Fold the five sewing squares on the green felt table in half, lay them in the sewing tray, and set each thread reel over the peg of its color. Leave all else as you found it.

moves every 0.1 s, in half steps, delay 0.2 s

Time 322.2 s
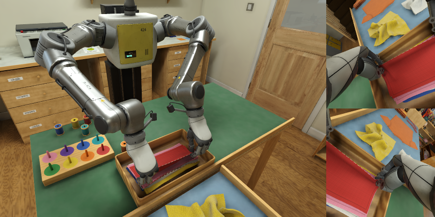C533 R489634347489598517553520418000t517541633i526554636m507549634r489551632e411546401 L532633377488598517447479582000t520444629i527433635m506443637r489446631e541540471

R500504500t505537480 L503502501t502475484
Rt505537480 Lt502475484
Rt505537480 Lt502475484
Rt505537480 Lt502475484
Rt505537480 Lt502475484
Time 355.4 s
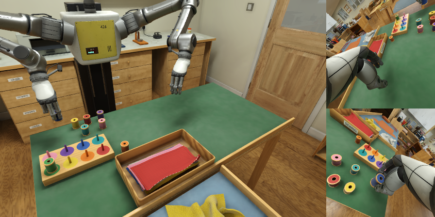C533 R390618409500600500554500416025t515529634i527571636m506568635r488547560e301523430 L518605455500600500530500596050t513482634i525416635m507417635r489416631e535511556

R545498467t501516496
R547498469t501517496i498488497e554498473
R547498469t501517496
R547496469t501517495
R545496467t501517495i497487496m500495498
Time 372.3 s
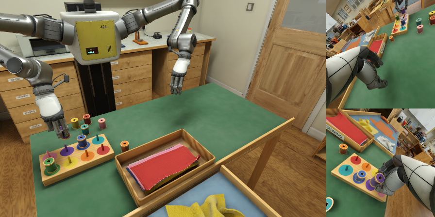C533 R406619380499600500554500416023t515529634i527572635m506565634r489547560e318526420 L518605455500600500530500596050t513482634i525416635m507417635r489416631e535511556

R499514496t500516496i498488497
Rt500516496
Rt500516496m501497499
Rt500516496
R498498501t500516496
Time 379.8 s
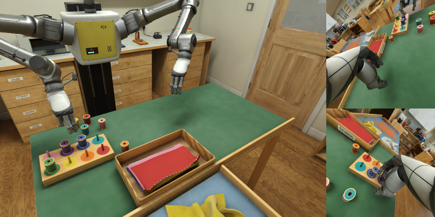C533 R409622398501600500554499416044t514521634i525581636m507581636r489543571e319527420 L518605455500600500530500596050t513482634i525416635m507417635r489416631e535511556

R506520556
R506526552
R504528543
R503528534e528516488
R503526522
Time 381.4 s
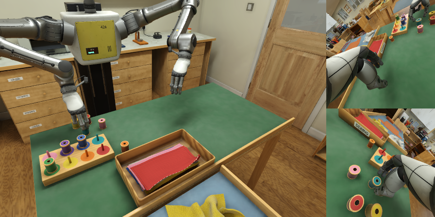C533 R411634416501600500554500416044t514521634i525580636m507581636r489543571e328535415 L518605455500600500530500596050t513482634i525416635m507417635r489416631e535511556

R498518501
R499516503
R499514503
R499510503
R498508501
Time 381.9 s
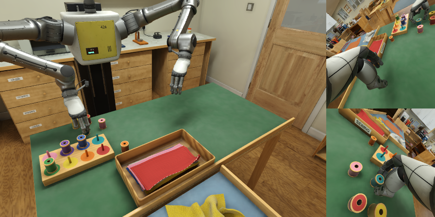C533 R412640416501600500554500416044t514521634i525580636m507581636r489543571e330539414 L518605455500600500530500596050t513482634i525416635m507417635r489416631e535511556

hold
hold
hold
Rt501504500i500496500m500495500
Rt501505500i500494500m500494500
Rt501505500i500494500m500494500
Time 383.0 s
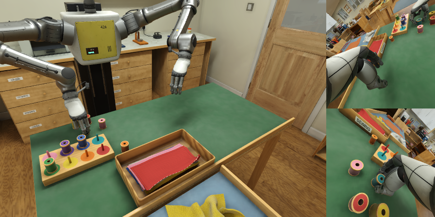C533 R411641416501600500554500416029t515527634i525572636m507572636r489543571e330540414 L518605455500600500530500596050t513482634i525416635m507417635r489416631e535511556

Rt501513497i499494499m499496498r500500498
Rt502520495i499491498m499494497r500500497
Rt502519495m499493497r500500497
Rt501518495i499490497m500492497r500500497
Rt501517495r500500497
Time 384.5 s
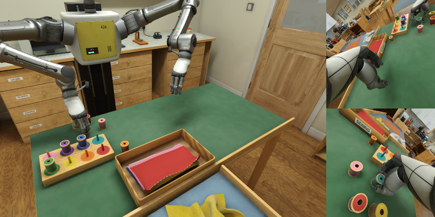C533 R411639416501600500554499416026t515528634i526570635m507569635r489545561e329538415 L518605455500600500530500596050t513482634i525416635m507417635r489416631e535511556

R506442494t501518495e494460509
R511442491t501518495e498460508
R518446483t501518495
R524450479t501518495
R530460473t501518495i498490497
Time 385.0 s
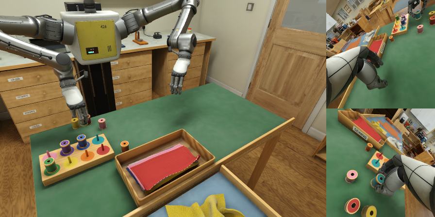C533 R413623414499600500554500416026t515528634i526570635m507569635r489547560e327527417 L518605455500600500530500596050t513482634i525416635m507417635r489416631e535511556

R536478467t501518495
R539490462t501518495
R541496461t501518495
R541498461t501518495
R542500462t501518495e542506491
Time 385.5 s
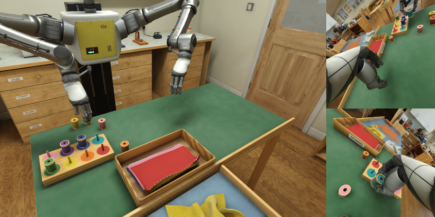C533 R421617407499600500554501416026t515528634i526570635m507569635r489547560e331525417 L518605455500600500530500596050t513482634i525416635m507417635r489416631e535511556

R537508466t501518495e540508492
R530518473t501518495
R519524482t501518495
R509520489t501518495
R502514496t501518495
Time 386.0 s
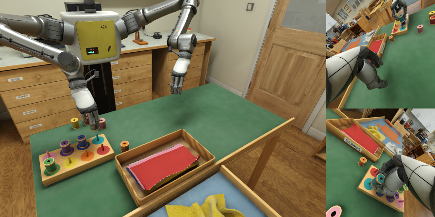C533 R432619397499600500554501416026t515528634i526570635m507569635r489547560e341527415 L519605455500600500530500596050t513482634i525416635m507417635r489416631e535511556

Rt501518495
Rt501518495
Rt501518495
Rt501518495
Rt501518495
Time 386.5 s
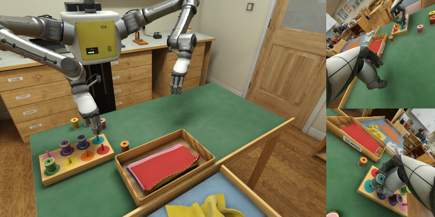C533 R433622395499600500554500416026t515528634i526570635m507569635r489547560e343529414 L518605455500600500530500596050t513482634i525416635m507417635r489416631e535511556

Rt501518495
Rt501518495
Rt501518495
Rt501518495
Rt501518495
Rt501518495
Rt501518495
Rt501518495
Rt501518496m500493498
R497500499t501518496
R496502501502500499500t501518495
R497504502t501518495
R498504501t501518495
R498506501t501518495i498489497
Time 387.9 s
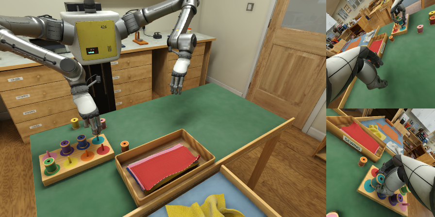C533 R433623395500600501554501416026t515528634i526570635m507569636r489547560e343529414 L518605455500600500530500596050t513482634i525416635m507417635r489416631e535511556

R498508501t501518495
R499508503t501518495
R499508503t501518495
R498508501t501518495
R498510501t501518495
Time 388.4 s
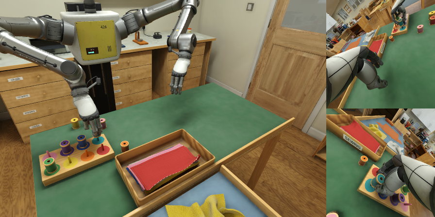C533 R433625395500600501554501416026t515528634i526571636m507569636r489547560e343531414 L518605455500600500530500596050t513482634i525416635m507417635r489416631e535511556

R498510501t500518495
R499508503t500518495
R499508503t500518495
R498508501t500518495
R498508501t500518495
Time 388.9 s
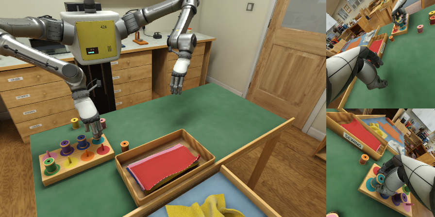C533 R433628395500600501554501416026t515528634i526571636m507569636r489547560e344533413 L518605455500600500530500596050t513482634i525416635m507417635r489416631e535511556

R498508501t500518495
R498508501t500518495
R498508501t500518495
R498508501t500518495
R498510501t500518495
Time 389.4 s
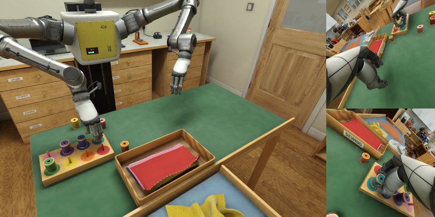C533 R433631395500600501554501416026t515528634i526571636m507569636r489547560e344534413 L518605455500600500530500596050t513482634i525416635m507417635r489416631e535511556

R499510503t500518495
R499508503t500518495
Rt500518495
Rt500518495
Rt500518495
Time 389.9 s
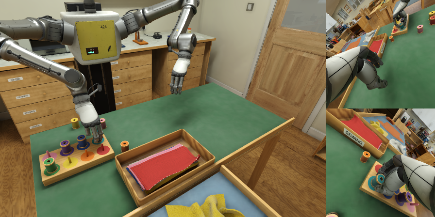C533 R433633395500600500554500416026t515528634i526570635m507569636r489547560e345536412 L518605456500600500530500596050t513482634i525416635m507417635r489416631e535511556

Rt500518495
R498498501t500518495i498490497
Rt500518495
Rt500518495
Rt500518495
R498498501t500518495
Rt500518495
Rt500518495
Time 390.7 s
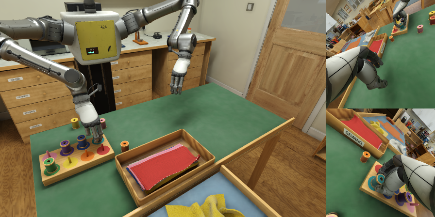C533 R433633395500600501554501416026t515528634i525570635m507569636r489547560e345536412 L518605455500600500530500596050t513482634i525416635m507417635r489416631e535511556

Rt500518495
Rt500517495
Rt500508498i500495499m500497499
Rt500499500i500501500m500500501
Rm500501500
hold
Rt500500499i500501500m500501499
Rt500499500i500502500m500502500
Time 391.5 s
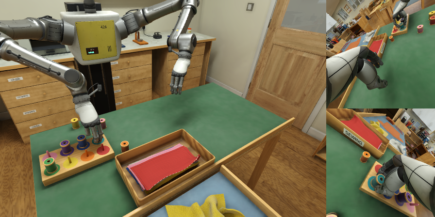C533 R433633395500600501554501416029t514526634i525572636m507570636r489547560e345536412 L518605455500600500530500596050t513482634i525416635m507417635r489416631e535511556

Rt499495500i500506500m500506500r500499501
Rt499493500i500508500m500510500r500498505
Rt499495500r500497507
Rt500499500r500498507
Rr500499506
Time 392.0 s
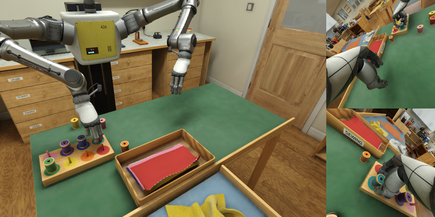C533 R433633395500600501554501416039t514521634i525577636m507576636r489546562e345536412 L518605455500600500530500596050t513482634i525416635m507417635r489416631e535511556

hold
Rt500501500
Rr500500501
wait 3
R499492503
R498484504
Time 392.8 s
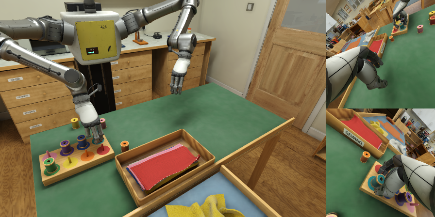C533 R433633395500600501554501416044t514521634i525581636m507581636r489544571e345536413 L518605455500600500530500596050t513482634i525416635m507417635r489416631e535511556

R496470505499500498500
R497460509
R494458523
R492462539
R491476552
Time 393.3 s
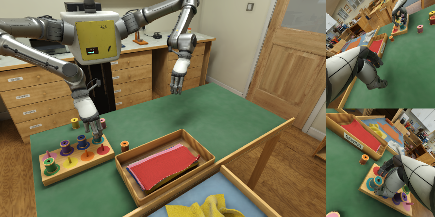C533 R433626396501600500554500416044t514521634i525581636m507581636r489544571e343533413 L518605455500600500530500596050t513482634i525416635m507417635r489416631e535511556

R491488559
R491498562
R489502563
R488506561
R489510560
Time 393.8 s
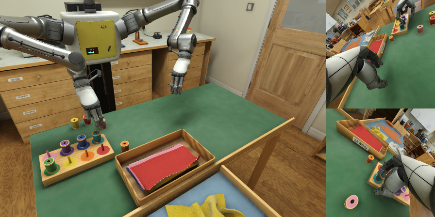C533 R431622410501600500554499416044t514521634i525581636m507581636r489544571e341529414 L518605455500600500530500596050t513482634i525416635m507417635r489416631e535511556

R490518557e527510497
R491526554
R494532545
R493532533
R494528521
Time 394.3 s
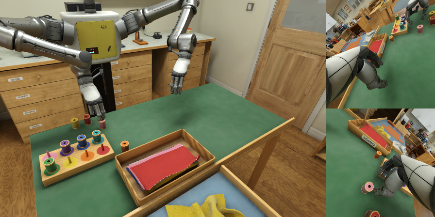C533 R428628426501600500554500416044t514521634i525581636m507581636r489544571e347533413 L519605456500600500530500596050t513482634i525416635m507417635r489416631e535511556

R496520512
R499512506
hold
hold
hold
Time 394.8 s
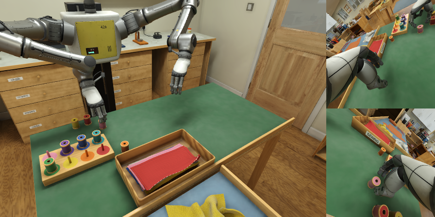C533 R428633429500600500554500416044t514521634i525581636m507581636r489544571e349537412 L518605455500600500530500596050t513482634i525416635m507417635r489416631e535511556

R498502501
R498506501498500501500
R498510501
R500514500
R501520502
R499522503
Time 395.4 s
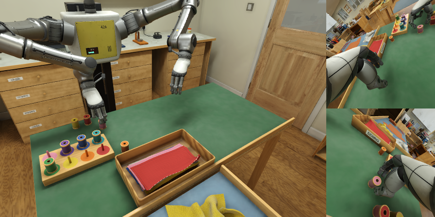C533 R428635428500600500554500416044t514521634i525581636m507581636r489544571e350538412 L519605455500600500530500596050t513482634i525416635m507417635r489416631e535511556

R497520502
R498516501
R498512501
R498508501
R498504501
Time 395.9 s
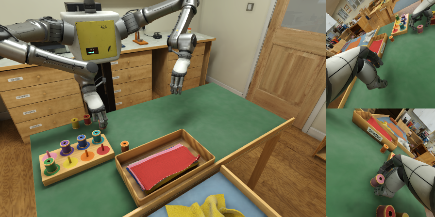C533 R428640429500600500554500416044t514521634i525581636m507581636r489544571e352542411 L518605455500600500530500596050t513482634i525416635m507417635r489416631e535511556

hold
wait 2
Rt500503501i500496500m500496500
Rt501505501i500494500m500494500
Rt501505500i500494500m500494500
Rt501506500i500494500m500494500
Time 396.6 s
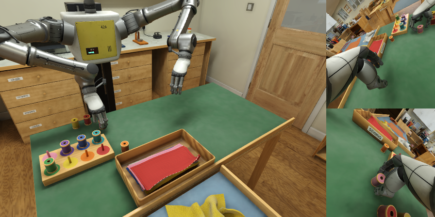C533 R428641429500600500554500416040t514522634i525579636m507579636r489544571e352543411 L519605455500600500530500596050t513482634i525416635m507417635r489416631e535511556

Rt501506500i500494500m500494500
Rt501505500i500494500m500494500
Rt500502499i500498499m500499499
Rt501509497i499495498m500497498r500500499
Rt502516496i499493498m499495497r500500497
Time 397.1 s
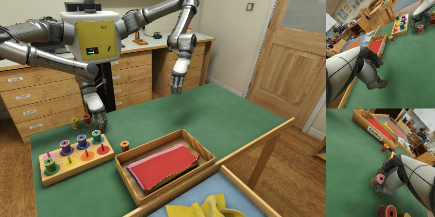C533 R428641429500600500554500416028t515527635i526572636m507571636r489544571e352543411 L519605455500600500530500596050t513482634i525416635m507417635r489416631e535511556

Rt502519495i499491498m499492497
Rt501518495i499490497r500500497
Rt501517496i498489497r500500497
Rt501516496r500500497
Rt501517495i498489497r500500497
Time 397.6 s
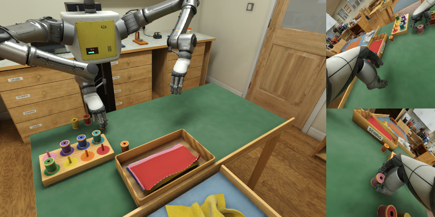C533 R428641429500600500554500416025t515530634i526572636m506570635r489544568e352543411 L519605455500600500530500596050t513482634i525416635m507417635r489416631e535511556

Rt501517495r500501497
Rt501517495m501495498r500501497
Rt501516495r500501497
R498494501t501516495r500501498
R498486501t501516495r500501498
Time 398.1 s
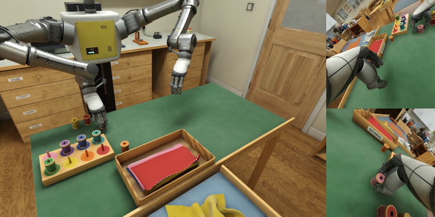C533 R428641429500600500554500416025t515530634i526572636m506569635r489545563e352543411 L519605455500600500530500596050t513482634i525416635m507417635r489416631e535511556

R498474501t501517496r500501499
R498464501t501517496r500501499
R498454501t501516496
R497446499t501517495
R493442493500502500500t501517495
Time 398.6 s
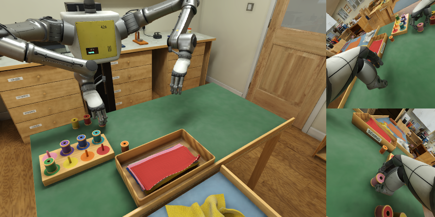C533 R428636428500600500554500416025t515530634i526572636m507570635r489546560e351540412 L519605455500600500530500596050t513482634i525416635m507417635r489416631e535511556

R487444484502506499500t501517496
R484448477502510499500t501516496e471460510
R481452472500512500500t501516496
R478460467500512500500t501517495
R475476459500512500500t501517495m500495499
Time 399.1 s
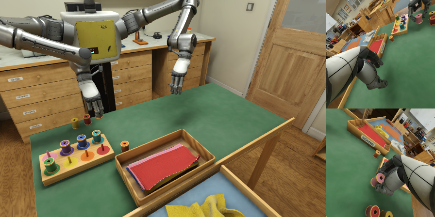C533 R426623425501600500551500414025t515530634i526572636m507570635r489546560e344529414 L518605455500600500530500596050t513482634i525416635m507417635r489416631e535511556

R471488452500510500500t501517495i498488497
R469496451501510502500t501516496
R468498449498510501500t500516496m500494498
R469498451498510501500t500516496
R469498451500512500500t501517495
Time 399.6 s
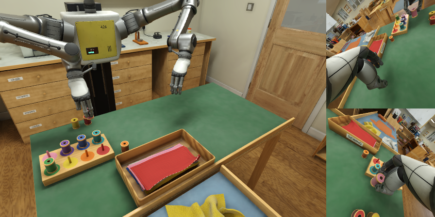C533 R419617414500600500542500409025t515530634i526572636m507570635r489546560e334525416 L518605455500600500530500596050t513482634i525416635m507417635r489416631e535511556

R468498452500512500500t501517495
R469498451499510498500t501517495
R469498451499510498500t501517495
R469498451498510501500t501517495e484496506
R469498451498510501500t501517495
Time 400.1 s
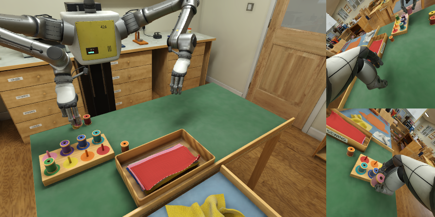C533 R411617399501600500532500405025t515530634i526572636m507570635r489546560e324526418 L518605455500600500530500596050t513482634i525416635m507417635r489416631e535511556

R471496452500510500500t501517495
R468498452500512500500t501517495
R469498451499512498500t501517495
R469498451499510498500t501517495m500495498
R469498451498510501500t501517495
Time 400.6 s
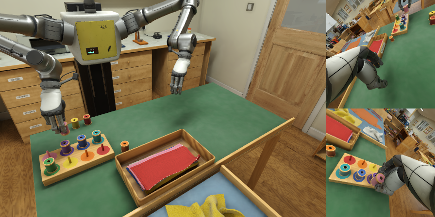C533 R404617387500600500524500403025t515530634i526572636m507570635r489546560e320526420 L518605455500600500530500596050t513482634i525416635m507417635r489416631e535511556

R471498452498510501500t501517495
R474506457500508500500t501516495
R478516467499506498500t501516495
R484522477t501517495
R492520488t501517495
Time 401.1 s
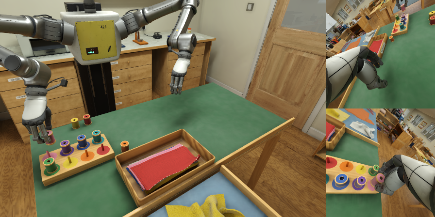C533 R396617374500600500515500401025t515530634i526572636m507570635r489546560e316527421 L518605455500600500530500596050t513482634i525416635m507417635r489416631e535511556

R498514497t501517496
Rt500516496
R499498503t500516495
Rt501517495
Rt501517495
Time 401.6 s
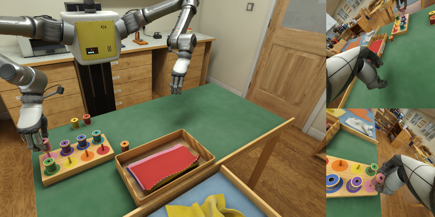C533 R394622370501600500514500401025t515530634i526572636m507570635r489546560e317530420 L518605455500600500530500596050t513482634i525416635m507417635r489416631e535511556

Rt501517496
Rt501517496
Rt501517496
Rt501517495i497488496
R501498502t501517495
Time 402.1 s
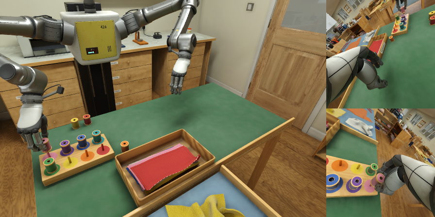C533 R394622370501600500514499401025t515530634i526572636m507570635r489546560e316530420 L518605455500600500530500596050t513482634i525416635m507417635r489416631e535511556

Rt501517495
Rt501517496
Rt500517496
Rt500517496
Rt500517495m500496499
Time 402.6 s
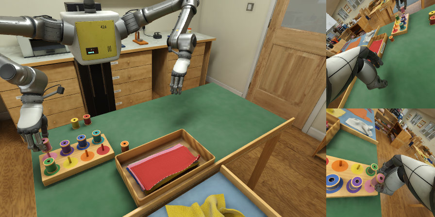C533 R394622370501600500514499401025t515529634i525572635m507569635r489546560e317530420 L518605455500600500530500596050t513482634i525416635m507417635r489416631e535511556

R498498504501500502500t500517495
R497500502t500517495
R497502502t500517495
R498506504t500517495
R498506504t500517495
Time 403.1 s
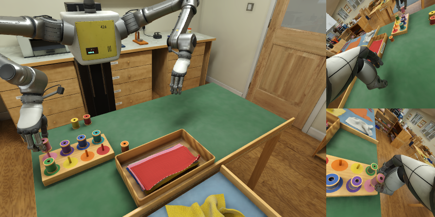C533 R394622370500600500514500401025t515530634i525572635m507570635r489546560e317530420 L518605455500600500530500596050t513482634i525416635m507417635r489416631e535511556

R499508503t500517496
R499508503t500517496
R499508503t500517495
R498508501t500517495
R498508501t500517495
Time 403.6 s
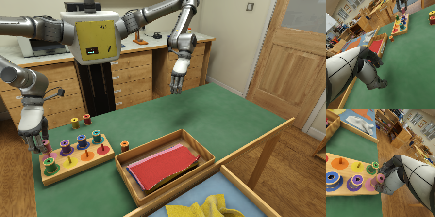C533 R394625371500600500514500401025t515529634i525572635m507570635r489546560e317531420 L518605455500600500530500596050t513482634i525416635m507417635r489416631e535511556

R499508503t500517495
R499508503t500517495
R499508503t500517495e511504495
R499508503t500517496e511504495
R501508502t499517496e511504495
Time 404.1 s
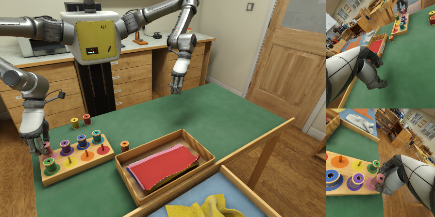C533 R394628371500600500514500401025t515530634i525572635m507570635r489546560e318532419 L518605455500600500530500596050t513482634i525416635m507417635r489416631e535511556

R498508501t499517495
R498508501t499517495
R499508503t499517495
R499508503t499517495
R499508503t499517495
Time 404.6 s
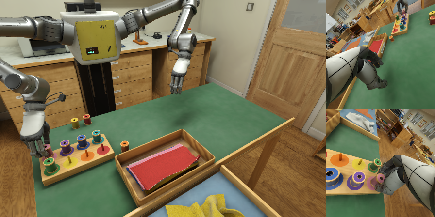C533 R394630371500600500514500401025t515530634i525572635m507570635r489546560e319533418 L518605455500600500530500596050t513482634i525416635m507417635r489416631e535511556

R499508503t499517495
R501508502t499517495
Rt499517495
R498500501t499517495
Rt499517495
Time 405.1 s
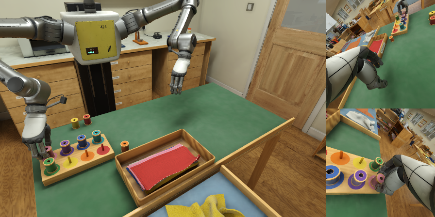C533 R394633371500600500514500401025t515529634i525572635m507569635r489546560e320534418 L518605455500600500530500596050t513482634i525416635m507417635r489416631e535511556

Rt499517495
Rt499513497i499491498m500497499
Rt500504499i500497499m500499500
Rt500499500i500501500m500501500
hold
Ri499501500m500501500
Rt500499500m500501500
Rt500497500i500503500m500503500
Rt499494500i500507500m500508500r500499503
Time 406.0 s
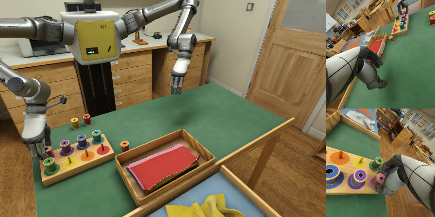C533 R394633371500600500514500401029t515527634i525574635m507571635r489546560e320535418 L518605455500600500530500596050t513482634i525416635m507417635r489416631e535511556

Rt499494500i500508500m500509500r500499506
Ri500504500r500499506
Rr500499506
Rr500499505
Rr500499504
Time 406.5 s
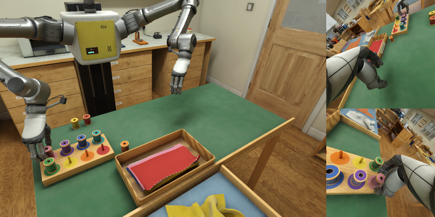C533 R394633371500600500514500401044t514521634i525581635m507580635r489545565e320535418 L518605455500600500530500596050t513482634i525416635m507417635r489416631e535511556

hold
hold
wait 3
R499490503
R499478503
R501464504
